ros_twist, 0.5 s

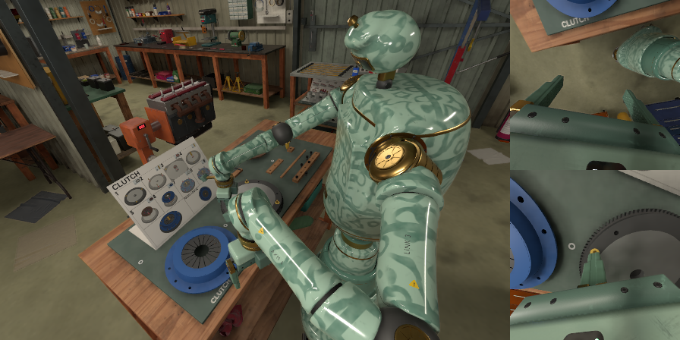R 517 11 73, 1 0 -100, 7 -100 0, 0. L 343 351 207, 0 1 -100, -79 -62 0, 110. Base. Camera 266 664 750, 16 -79 -59, -99 -15 -7

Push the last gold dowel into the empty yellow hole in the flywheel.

right_twist: {linear: {x: 0.001, y: -0.002, z: -0.020}, angular: {x: 0.00, y: 0.00, z: 0.00}}
right_gripper: {position: 0.000}
left_twist: {linear: {x: 0.000, y: 0.000, z: 0.000}, angular: {x: 0.00, y: 0.00, z: 0.00}}
left_gripper: {position: 0.110}
cmd_vel: {linear: {x: 0.000, y: 0.000}, angular: {z: 0.000}}
